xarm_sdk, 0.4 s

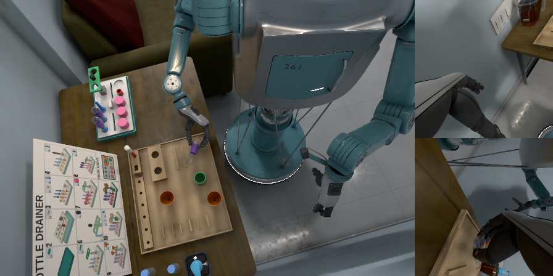R 221 -336 800, 74 -18 -65, 28 96 4, 21, tips 15 29 124, 24 66 125, 6 64 126. L 420 37 881, -28 0 -96, -96 0 28, 96, tips 15 12 123, 21 -106 124, 4 -106 125. Base. Camera 592 -231 1717, -39 -6 -92, 1 100 -7
right.set_servo_cartesian([221.2, -335.6, 799.8, 176.2, 49.7, 161.0])
right.set_gripper_position(184)
right.move_thumb(15.2, 29.2, 124.3)
right.move_index(24.3, 65.7, 125.4)
right.move_middle(6.2, 64.3, 125.5)
left.set_servo_cartesian([420.5, 36.9, 881.3, 163.6, 0.0, -90.0])
left.set_gripper_position(850)
left.move_thumb(15.2, 12.0, 123.1)
left.move_index(21.2, -105.6, 124.2)
left.move_middle(4.1, -106.2, 125.3)
base.move(0.0, 0.0, 0.0)

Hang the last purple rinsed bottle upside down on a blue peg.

right.set_servo_cartesian([203.2, -375.2, 883.0, 155.9, 38.2, 128.9])
right.set_gripper_position(53)
right.move_thumb(15.4, 38.9, 122.2)
right.move_index(23.0, 60.6, 124.4)
right.move_middle(6.3, 59.0, 124.1)
left.set_servo_cartesian([420.8, 36.9, 881.2, 163.6, 0.0, -90.0])
base.move(0.1, -0.1, 0.0)
